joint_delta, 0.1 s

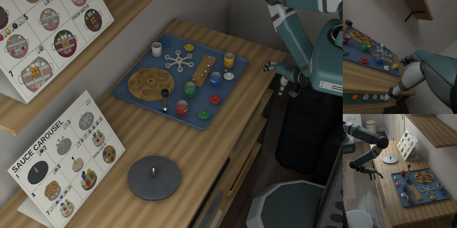R joints 32 99 135 -118 4, 309 -124 171, 38 -21 -90, 74 -52 43, 96, tips 15 -12 123, 21 106 124, 4 106 125. Torso joints 935. Base. Camera 184 1347 1473, 25 -64 -73, -93 -36 0

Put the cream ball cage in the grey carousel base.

R500500500495500500 B528499449
